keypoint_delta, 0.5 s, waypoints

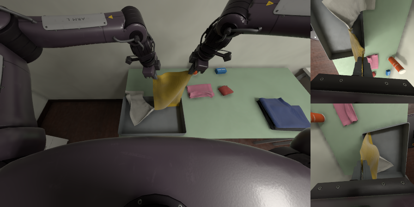R 188 404 404, -11 97 22, -15 20 -97, 4. L 0 435 397, 24 96 17, 15 -21 97, 3. Base. Head 0 62. Camera 850, 0 89 47, 100 0 0

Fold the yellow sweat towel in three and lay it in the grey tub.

R500499500501500504499502495 L498500501500502495501500504 B501500500
